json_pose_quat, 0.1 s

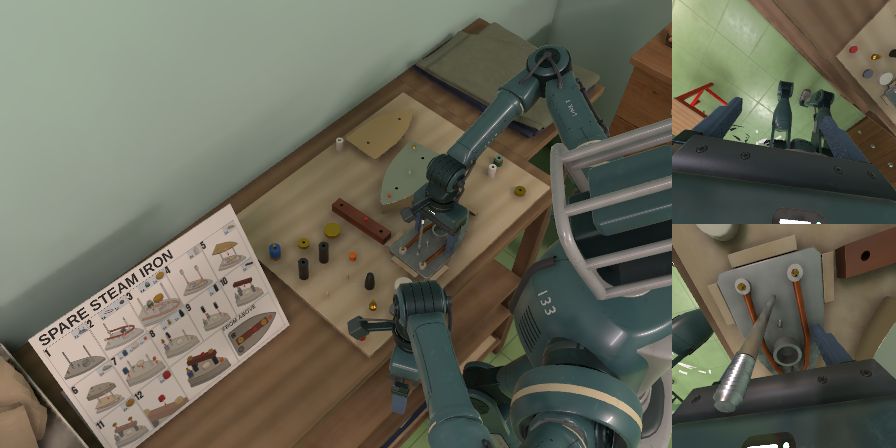R 338 -264 38, 0 -1 -100, 89 -45 0, 76. L 299 186 266, 0 0 -100, 0 -100 0, 110. Base. Camera 245 739 1361, 18 -58 -79, -95 -31 0
{"right": {"position": [0.338, -0.264, 0.038], "rotation": [0.004, 0.852, 0.524, -0.001], "gripper": 0.076}, "left": {"position": [0.299, 0.186, 0.266], "rotation": [0.000, -1.000, -0.001, 0.000], "gripper": 0.110}, "base": [0.000, 0.000, 0.000]}

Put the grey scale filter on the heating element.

{"right": {"position": [0.338, -0.264, 0.046], "gripper": 0.084}}
